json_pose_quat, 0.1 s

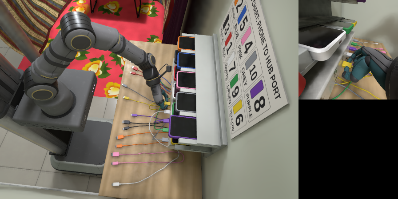R 537 58 72, 61 -6 -79, -10 -100 1, 6, tips 12 26 90, 15 51 92, 6 38 52. Base. Camera 459 -325 832, -1 46 -89, 99 10 4
{"arm": {"position": [0.537, 0.058, 0.072], "rotation": [0.018, 0.945, -0.046, 0.324], "gripper": 0.006, "thumb": [0.012, 0.026, 0.090], "index": [0.015, 0.051, 0.092], "middle": [0.006, 0.038, 0.052]}, "base": [0.000, 0.000, 0.000]}

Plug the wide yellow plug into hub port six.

{"arm": {"position": [0.537, 0.059, 0.074], "rotation": [0.018, 0.945, -0.045, 0.323], "gripper": 0.008, "thumb": [0.012, 0.023, 0.090], "index": [0.015, 0.052, 0.092]}}
